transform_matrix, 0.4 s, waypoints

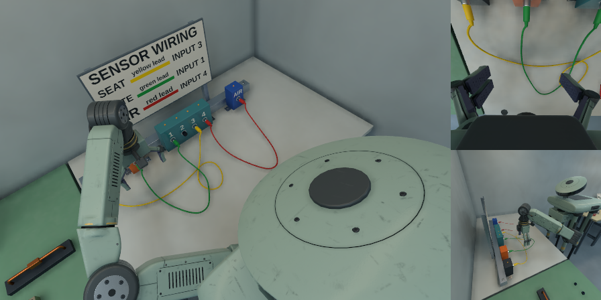R 630 131 133, 0 0 -100, 3 -100 0, 120. Base. Camera 113 155 771, 52 -32 -79, -62 -78 -9
matrix: 1.000 0.028 0.005 0.630 0.028 -1.000 -0.004 0.131 0.004 0.004 -1.000 0.133; gripper: 0.120
base: 0.000 0.000 0.000

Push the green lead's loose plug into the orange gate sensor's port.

done
